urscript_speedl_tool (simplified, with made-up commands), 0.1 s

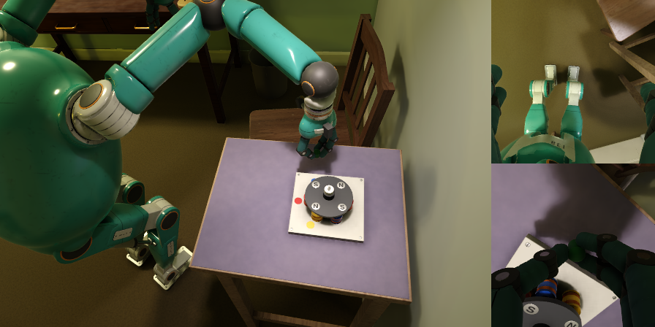R 85 711 535, 0 100 0, 87 0 49, 5, tips 0 -12 145, 12 11 146, -12 11 146. L -289 561 903, 0 100 0, 80 0 -60, 126, tips 0 75 145, 12 -74 147, -12 -74 147. Base. Camera 768, -10 80 58, 99 13 0

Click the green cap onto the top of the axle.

right: speedl(in_tool([-0.197, -0.088, -0.147, 0.02, 0.03, 0.00]), a=5)
right: rq_move(255)
right: set_thumb([0.000, 0.000, 0.000])
right: set_index([0.000, 0.000, 0.000])
right: set_middle([0.000, 0.000, 0.000])
left: speedl(in_tool([0.000, 0.000, 0.000, 0.00, 0.00, 0.00]), a=5)
left: rq_move(0)
left: set_thumb([0.000, 0.000, 0.000])
left: set_index([0.000, 0.000, 0.000])
left: set_middle([0.000, 0.000, 0.000])
set_base([0.000, 0.000, 0.00])
